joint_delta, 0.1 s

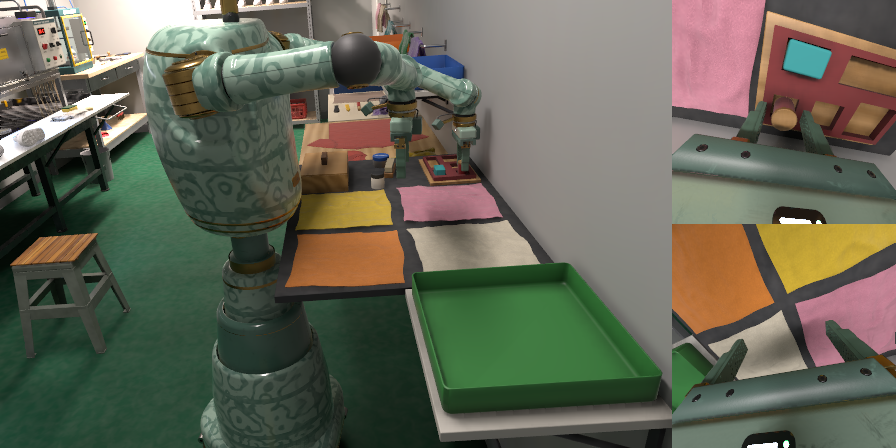R joints 102 7 -107 93 -108 88 -122, 411 19 170, 0 0 -100, 0 100 0, 110. L joints 83 39 -104 53 119 -81 49, 564 375 50, 0 0 -100, -20 98 0, 48. Torso joints 435. Base. Camera 503 -1197 583, -19 89 -42, 98 18 -7

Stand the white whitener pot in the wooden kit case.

L527518501534509472525500 B500500500
